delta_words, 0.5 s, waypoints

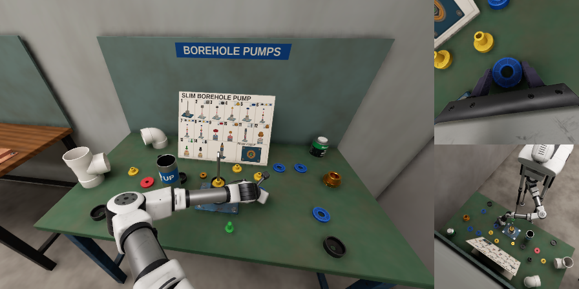R 196 628 491, 43 70 56, 79 1 -61, 63. Base. Head 5 36. Camera 648, 0 59 81, 100 0 0

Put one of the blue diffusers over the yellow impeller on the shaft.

R left 18 up 82 near 2 close 9 B500500500
